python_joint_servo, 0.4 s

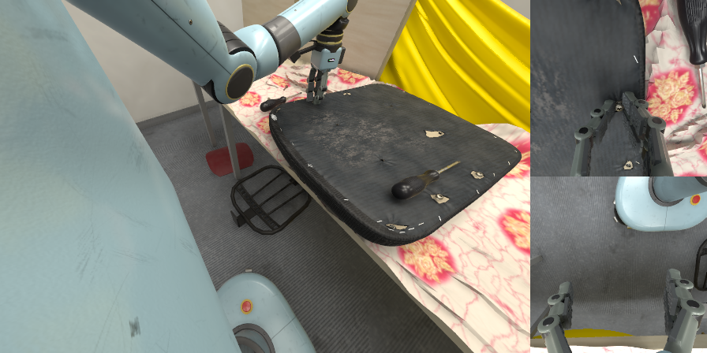R joints -24 0 133 0 -106 0, 217 -242 743, 0 0 -100, 0 100 0, 104. L joints 37 22 70 19 -105 -27, 545 423 818, 1 0 -100, 33 95 0, 10. Torso joints 434. Camera 116 63 1104, 34 52 -78, 83 -55 0
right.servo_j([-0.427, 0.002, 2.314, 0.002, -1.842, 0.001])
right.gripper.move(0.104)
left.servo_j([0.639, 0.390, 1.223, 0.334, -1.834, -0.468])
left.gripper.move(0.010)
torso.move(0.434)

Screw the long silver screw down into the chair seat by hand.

left.servo_j([0.638, 0.393, 1.222, 0.342, -1.829, -1.440])
left.gripper.move(0.009)
